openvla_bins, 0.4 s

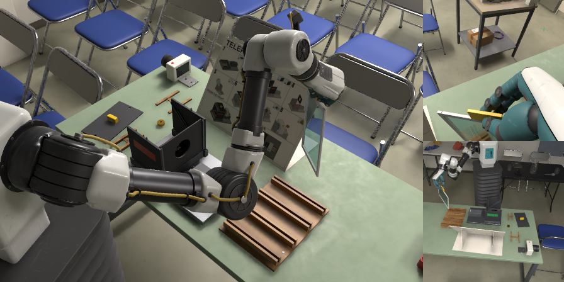R 255 -112 1042, 0 38 92, 100 7 -2, 0, tips 15 38 124, 25 50 125, 5 52 124, -10 41 58, -21 38 54. Base. Camera 1067, 0 -72 -69

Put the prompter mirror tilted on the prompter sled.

123 140 116 152 174 147 0 128 128 128 128 128 128 128 128 128 128 128 128 128 128 128 128 128 128
